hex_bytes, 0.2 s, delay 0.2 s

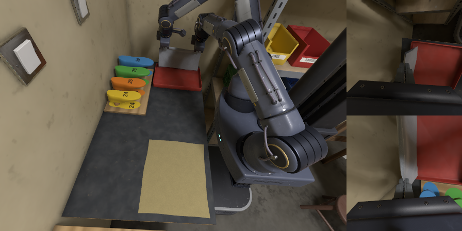R 2 489 878, 2 89 45, -3 45 -89, 2. L 181 491 871, 2 89 45, -3 45 -89, 2. Base. Camera 1414, 8 78 62, 100 -10 0

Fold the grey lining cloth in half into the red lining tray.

80B83083F800800800FFF7FE83183D800800800F3F800800800
